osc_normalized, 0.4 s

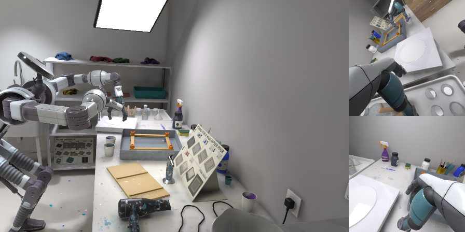R 687 92 952, 2 34 -94, 100 -3 1, 80, tips 21 8 153, 30 108 154, 5 108 154. L 663 558 939, 6 21 -98, -40 90 17, 119, tips 21 14 152, 30 -130 154, 6 -130 154. Base. Camera 851 -1915 1560, 13 95 -27, 99 -11 8

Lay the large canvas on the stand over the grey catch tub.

[0.000, 0.000, 0.000, 0.000, 0.000, 0.000, -0.34, 0.000, 0.000, 0.000, 0.000, 0.000, 0.000, 0.000, 0.000, 0.000, 0.000, 0.000, 0.000, 0.000, 0.000, 0.000, -1.00, 0.000, 0.000, 0.000, 0.000, 0.000, 0.000, 0.000, 0.000, 0.000, -0.102, 0.239, -0.042]
